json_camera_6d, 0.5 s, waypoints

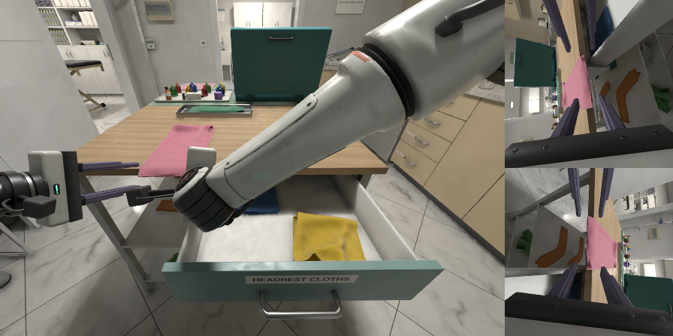R -145 17 469, -35 -8 93, 10 -99 -5, 56. L -300 21 468, 37 -9 92, 1 100 10, 47. Base. Head 0 34. Camera 1118, 0 -83 -56
{"right": {"position": [-0.145, 0.017, 0.469], "rotation": [-0.933, -0.073, -0.353, 0.095, -0.994, -0.047], "gripper": 0.056}, "left": {"position": [-0.300, 0.021, 0.468], "rotation": [0.929, 0.032, -0.368, 0.005, 0.995, 0.099], "gripper": 0.047}, "base": [0.000, 0.000, 0.000], "head": [-0.001, 0.595]}

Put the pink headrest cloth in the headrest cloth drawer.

{"right": {"position": [-0.158, 0.014, 0.469], "rotation": [-0.925, 0.048, -0.376, -0.009, -0.994, -0.106], "gripper": 0.056}, "left": {"position": [-0.300, 0.022, 0.470], "rotation": [0.929, 0.035, -0.367, 0.005, 0.994, 0.108], "gripper": 0.047}, "base": [0.000, 0.000, 0.000], "head": [-0.001, 0.597]}
